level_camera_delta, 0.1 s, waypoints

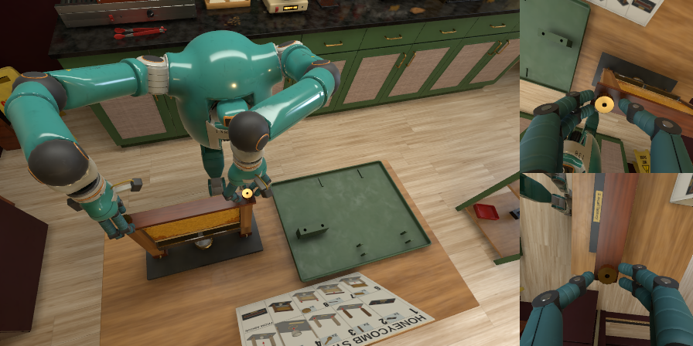R -287 571 218, 0 100 1, 44 1 -90, 34, tips 0 -26 146, 12 25 146, -12 25 146. L -2 573 293, 0 100 -1, -84 -1 -54, 33, tips 0 26 145, 12 -25 146, -12 -24 146. Base. Camera 1742, 5 85 53, 100 -6 0

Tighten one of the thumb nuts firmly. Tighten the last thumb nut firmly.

R500500500500420500499t500500500i500500500m500500500 L501499499501421500501t500500500i500500500m500500500 B500500500
